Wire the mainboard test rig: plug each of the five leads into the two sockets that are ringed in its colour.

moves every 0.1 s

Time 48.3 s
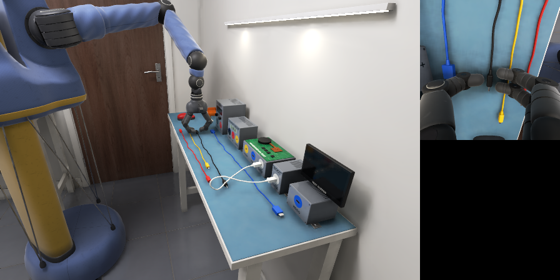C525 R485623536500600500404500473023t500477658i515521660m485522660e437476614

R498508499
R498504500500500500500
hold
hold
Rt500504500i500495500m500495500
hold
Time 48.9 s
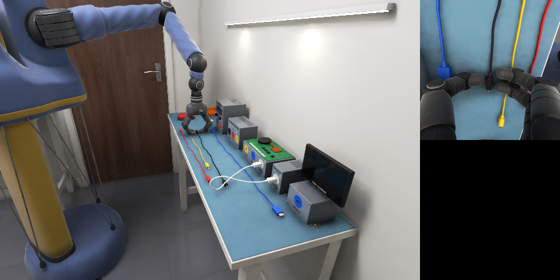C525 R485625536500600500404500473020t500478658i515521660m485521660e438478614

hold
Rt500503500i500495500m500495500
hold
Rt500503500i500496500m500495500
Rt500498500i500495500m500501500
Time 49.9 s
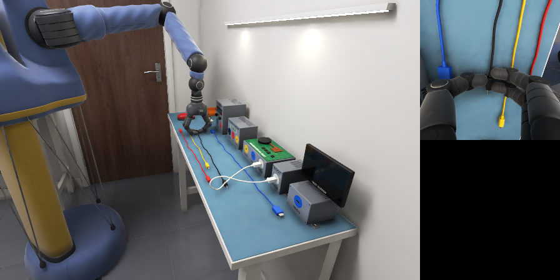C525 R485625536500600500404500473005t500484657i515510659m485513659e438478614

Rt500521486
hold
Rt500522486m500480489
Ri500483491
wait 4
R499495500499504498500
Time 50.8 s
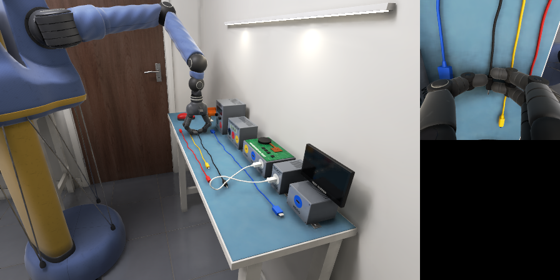C525 R485625536500600500404500473005t500485658i515510659m485513660e438478614

R499491500498508496500
R499486501497514494500
R499482502496518493500
R500480504494521491500
R501480505493523490500e462494522
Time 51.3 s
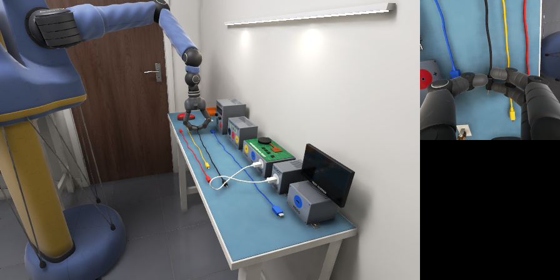C525 R485618537509599492400509499004t500485658i515510659m485513660e427474621

R502483508493524490500
R504486509494524490500
R505491510493524489500
R506495511493524489500
R506498513493524490500
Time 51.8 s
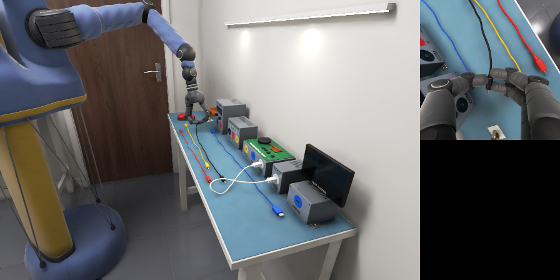C525 R488612541520594474412529538004t500485658i515510659m485513660e406475632

R508500513493524490500e474513513
R509502512493524489500
R510503511494524489500
R510504511494524489500
R512503510494524490500
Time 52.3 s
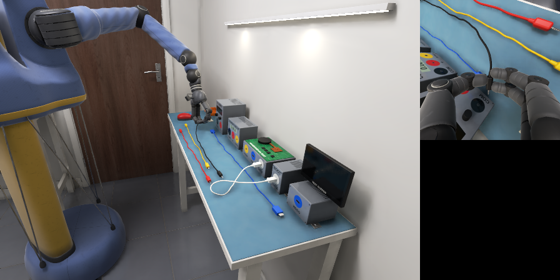C525 R494614547521586454444549567004t500485658i515510659m485513660e396481637

R513502508494522490500
R513501506495519491500
R510500505496515493500
R507498503497511495500
R503498501498506497500
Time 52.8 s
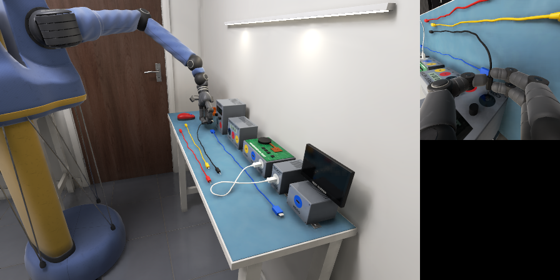C525 R500615550516579441474561575004t500485658i515510659m485513660e399485637

hold
hold
hold
hold
hold
R498499499
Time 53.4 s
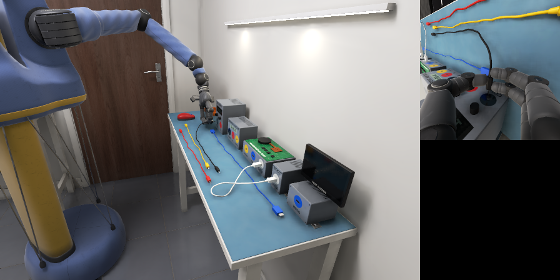C525 R501615550516579440476562575004t500485658i515510659m485513660e399485637

hold
hold
R499498499
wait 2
R500498501502500501500
R502498501503500501500e512493495
R503498501504501501500
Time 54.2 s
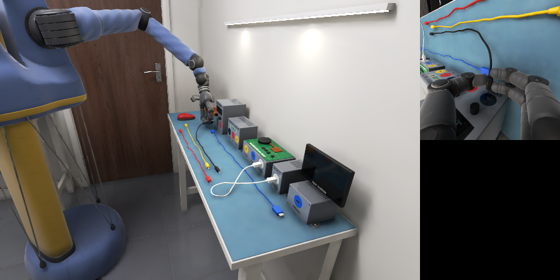C525 R501615550515580442475560576004t500485658i515510659m485513660e401483636

R503499502
R503499502502500500500
R503498501
R503498501
R503498501
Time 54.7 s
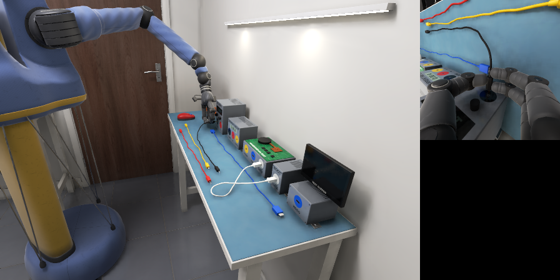C525 R503615551514582444475557578004t500485658i515510659m485513660e404481634

R503498501
R503498501
R503498501
R504498501
R504498501
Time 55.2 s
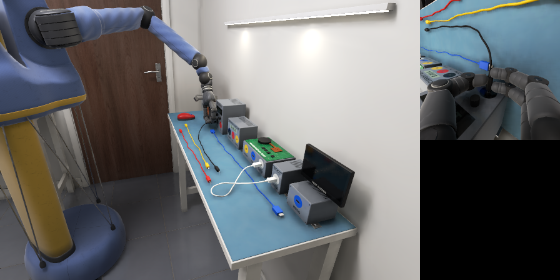C525 R505615551514582445475557578004t500485658i515509659m485513660e405482634

R504498501
R505498501
R506498502
R507498502
R507498502
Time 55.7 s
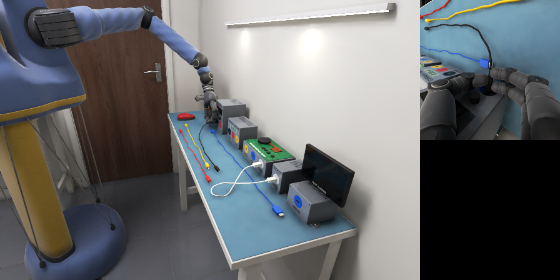C525 R506615552515582445476557578004t500485658i515509659m485513660e406482634

hold
hold
hold
hold
Rt500523484i500483490m500479488
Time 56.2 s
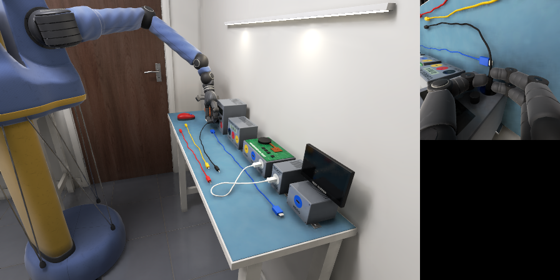C525 R508615552515582445476557578004t500485659i515509659m485513660e407482633

hold
R499498499
R497498498
R496498498
R495498498
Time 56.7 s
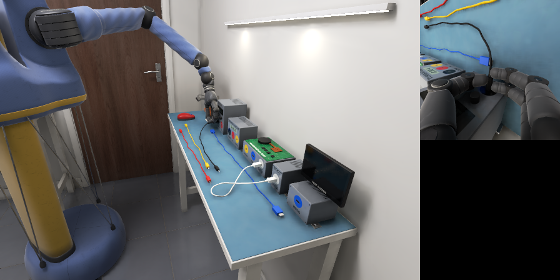C525 R508615552515582445476557578004t500485659i515509659m485513660e407482633

R495498499
hold
hold
hold
hold
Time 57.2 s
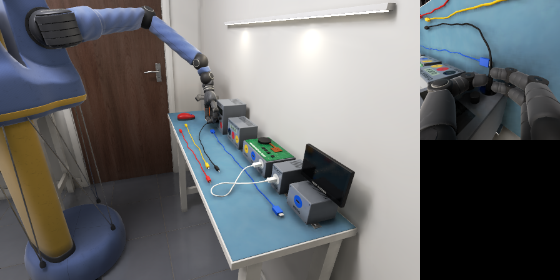C525 R507615552515582445476557578004t500485659i515509659m485513660e406482634

hold
Rt500521486i500485491m500481489
Rt500511492i500495496m500491494
Rt500498498i500507500m500503498
Rt500494500i500511501m500507499
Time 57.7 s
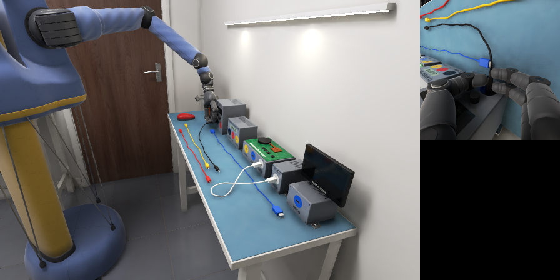C525 R507615552515582445476557578008t500484658i515512658m485515660e406482634

Rt500493501i500511502m500507500
Rt500494501m500506500
Rt500498501i500502501m500502501
hold
Rt500501500m500499500
hold
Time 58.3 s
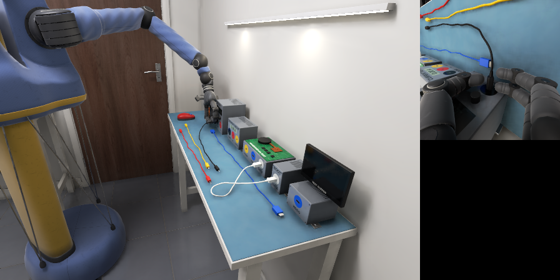C525 R507615552515582444476558578020t500478659i515520660m485521660e406482634

hold
hold
hold
R494497499
R488495498
R485492500
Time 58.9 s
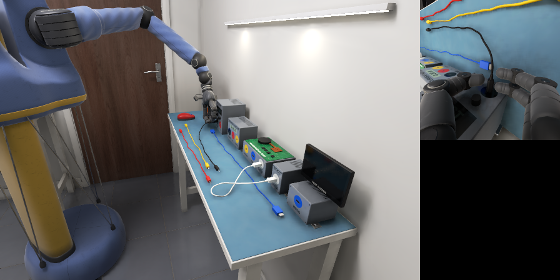C525 R504614552515582444475557578020t500478659i515520660m485521660e404481634

R485490503500499501500
R486489504501494503500
R486489503503488505500
R482491499505482507500
R477492496505477509500e487491503
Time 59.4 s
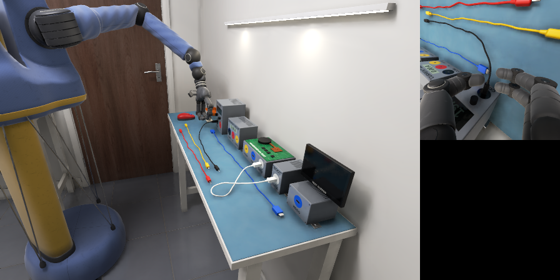C525 R496610553519586452455551574020t500478659i515520660m485521660e396477637

R473495494506474510500
R472497491506473511500
R472499489506473511500
R472501488506473511500
R471503487506473511500e520492491
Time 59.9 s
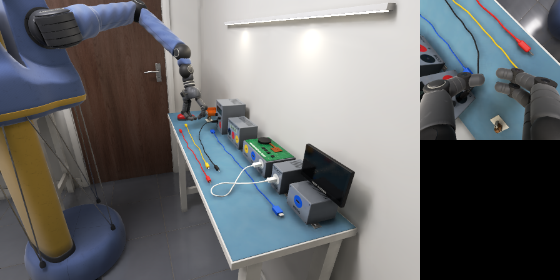C525 R482610549520594471417532546020t500478659i515520660m485520660e394473637

R472504486506473511500
R473504486507472511500
R474504486507472511500
R474505486507473511500
R476506487506474511500e542495479
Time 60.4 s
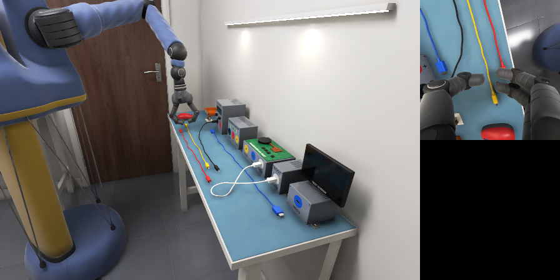C525 R468613542511599490401511502020t500478659i515520660m485520660e409469630

R480507489506475510500e542497478
R484507491505477509500e536500481
R490506494504482507500
R494504497503487505500
R497502498502493503500
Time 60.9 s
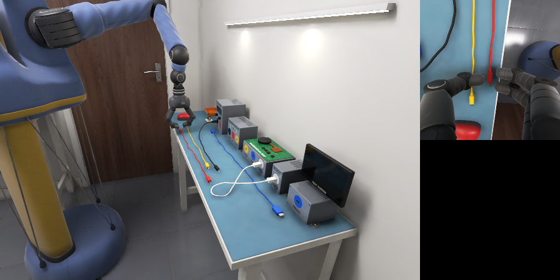C525 R462617540500600500405500469020t500478659i515520660m485520660e424469621

hold
hold
hold
R498506500500499500500t500499500i500501500m500501500
R498513500500497500500
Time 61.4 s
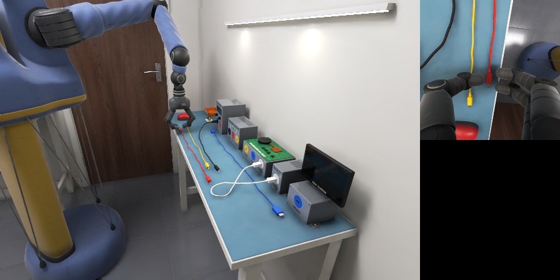C525 R462619539499600500405499467020t500478659i515521660m485521660e426470621

R498516500
R499513500500499499500t500499500
R498509500
R498504500
hold
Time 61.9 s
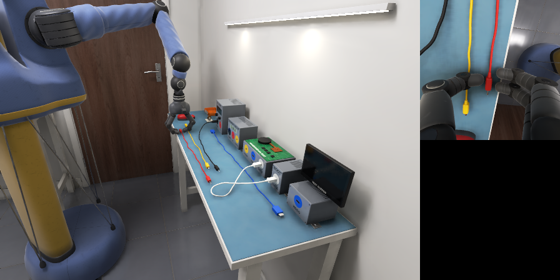C525 R462625540500600500406500466022t500477659i515521660m485521660e427476622

hold
Rt500505500i500495500m500495500
hold
Rt500505500i500495500m500495500
Rt500503500i500495500m500495500
Rt500503500i500495500m500495500
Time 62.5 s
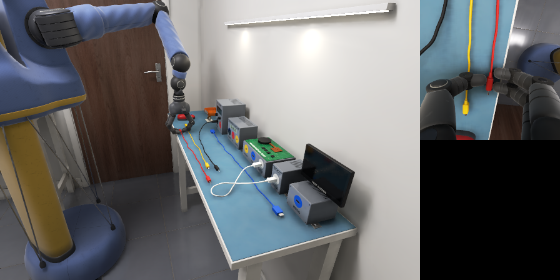C525 R462625539500600500406500466011t500482658i515515660m485516660e427476622

Rt500503500i500495500m500495500
Rt500498500i500495500m500501500
Rt500508496i500493497m500493497
Rt500516490i500487492m500486492
Rt500523485i500483489m500480489
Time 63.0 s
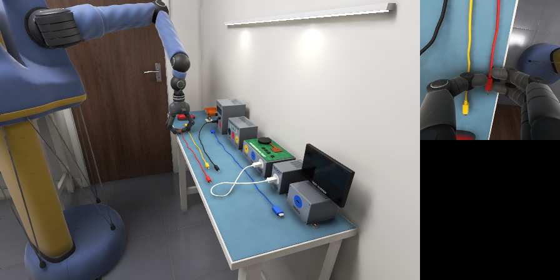C525 R462625539500600500406500466006t500484658i515511660m485513660e427476622

Rt500522485i500483489
hold
Rt500522485i500483490m500480489
hold
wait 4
R500494500501504502500
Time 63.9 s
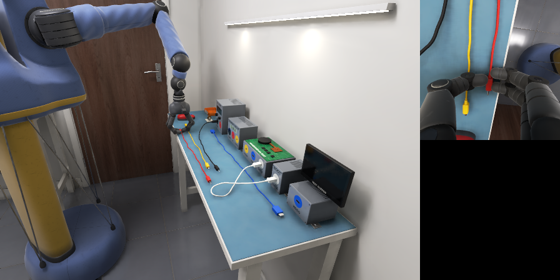C525 R462625539500600500406500466005t500485658i515510659m485513660e427476622

R501488499502509504500
R504481499503514505500
R506478499504519507500e524473476
R511477498505523509500e533470466
R517479497506525510500e538475461
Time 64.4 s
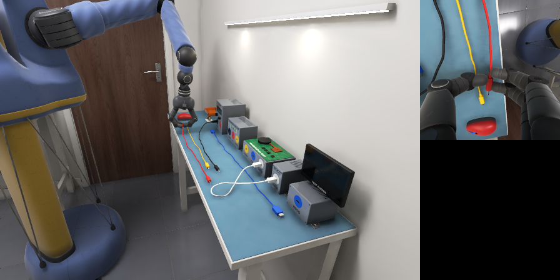C525 R466615539489599509401489498005t500485658i515510659m485513660e437464611

R521483496506525510500e540479457
R524488497506525510500e541483453
R525493496506526510500e542489450
R526496496506526510500e541493449
R526499496506525510500e540497447
